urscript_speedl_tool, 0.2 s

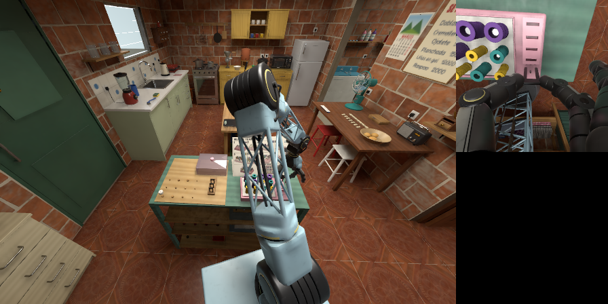R 355 721 612, 3 100 0, 100 -3 -4, 22, tips 0 -24 175, 30 95 175, 0 21 177, -30 95 176. Base. Head -15 41. Camera 1766, 0 65 76, 100 0 0

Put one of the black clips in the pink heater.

speedl(in_tool([-0.001, 0.005, 0.044, 0.00, 0.00, 0.00]), a=5)
rq_move(243)
set_thumb([0.000, 0.000, 0.000])
set_index([0.000, 0.000, 0.000])
set_middle([0.000, 0.000, 0.000])
set_ring([0.000, 0.000, 0.000])
set_base([0.000, 0.000, 0.00])
set_head([0.00, 0.00])
